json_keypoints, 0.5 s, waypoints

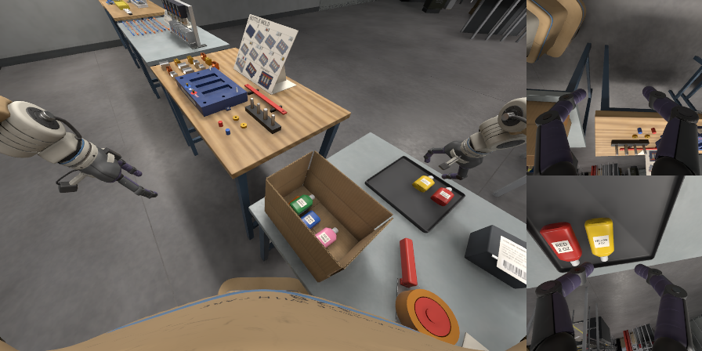R 509 -631 103, 31 -23 -92, 87 46 18, 57, tips 0 -37 146, 0 37 146. L 381 331 190, 24 -19 -95, 70 71 4, 80, tips 0 48 146, 0 -48 147. Base. Head 0 52. Camera 98 0 589, 61 0 -79, 0 -100 0
{"right": {"points": [471.7, -603.5, 214.0, 474.9, -648.3, 96.3, 542.1, -612.8, 109.8], "thumb": [0.0, -37.1, 145.8], "index": [0.0, 36.7, 146.4]}, "left": {"points": [351.7, 353.9, 304.2, 415.8, 366.1, 191.8, 345.6, 295.4, 188.3], "thumb": [0.0, 48.3, 146.2], "index": [0.0, -48.0, 146.7]}, "base": [0.0, 0.0, 0.000], "head": [-0.001, 0.908]}

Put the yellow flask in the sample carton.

{"right": {"points": [459.3, -612.2, 138.3, 465.4, -656.5, 20.5, 529.6, -615.9, 33.7], "thumb": [0.0, -37.3, 145.8], "index": [0.0, 36.6, 146.4]}, "left": {"points": [351.7, 353.4, 304.2, 415.9, 365.7, 191.8, 345.4, 294.8, 188.4], "thumb": [0.0, 48.5, 146.2], "index": [0.0, -48.4, 147.1]}, "base": [0.0, -0.1, 0.001], "head": [-0.004, 0.909]}
